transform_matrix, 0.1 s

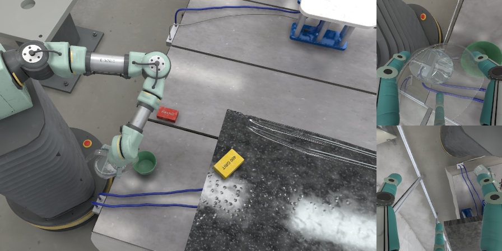R 413 -89 631, 0 0 -100, 0 100 0, 142, tips 0 -82 147, 71 41 147, -71 41 147. L 294 315 150, -32 -14 -94, -8 99 -12, 117, tips 0 69 147, 58 -32 150, -56 -31 148. Camera 830 310 1306, -41 24 -88, 48 88 2
right matrix: -1.000 0.000 -0.002 0.413 0.000 1.000 -0.001 -0.089 0.002 -0.001 -1.000 0.631; gripper: 0.142; thumb: 0.000 -0.082 0.147; index: 0.071 0.041 0.147; middle: -0.071 0.041 0.147
left matrix: -0.944 -0.075 -0.322 0.294 -0.032 0.990 -0.137 0.315 0.329 -0.119 -0.937 0.150; gripper: 0.117; thumb: 0.000 0.069 0.147; index: 0.058 -0.032 0.150; middle: -0.056 -0.031 0.148

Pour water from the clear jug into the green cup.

right matrix: -1.000 0.000 -0.001 0.414 0.000 1.000 0.000 -0.089 0.001 0.000 -1.000 0.631
left matrix: -0.920 -0.096 -0.379 0.274 0.008 0.965 -0.262 0.323 0.391 -0.244 -0.888 0.138; gripper: 0.102; thumb: -0.002 0.036 0.148; index: 0.044 -0.020 0.152; middle: -0.015 0.007 0.136
